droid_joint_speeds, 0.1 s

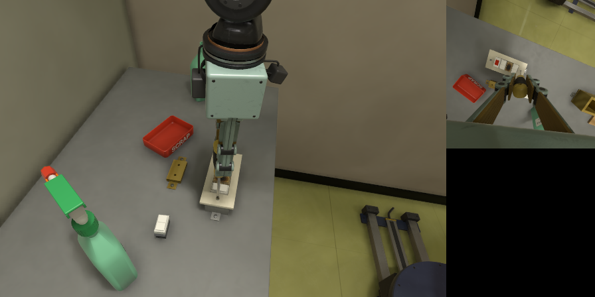R joints 2 53 83 0 44 -15, 941 -41 210, 2 0 -100, -23 97 -1, 31. Torso joints 205. Base. Camera 903 312 631, 8 -67 -74, -98 -17 5

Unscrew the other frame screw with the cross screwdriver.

[0.02, 0.00, -0.02, 0.03, 0.03, -1.55, 1.00, 0.000, 0.000, 0.000, 0.00]
